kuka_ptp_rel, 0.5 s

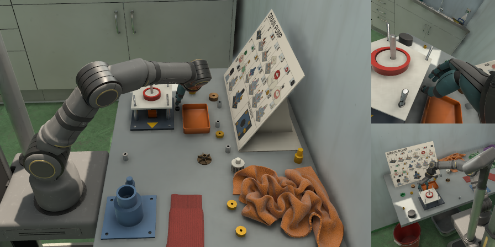R joints 1 33 36 86 25 60 -58, 406 311 44, -33 5 -94, 13 99 0, 24, tips 13 21 105, 18 57 105, 3 58 105. Torso joints 374. Base. Camera 410 -754 809, 1 77 -63, 100 -3 -1

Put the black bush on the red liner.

PTP_REL {A1 0.79, A2 -3.87, A3 0.66, A4 6.81, A5 -0.46, A6 -8.20, A7 -4.13}
GRIP(24.5)
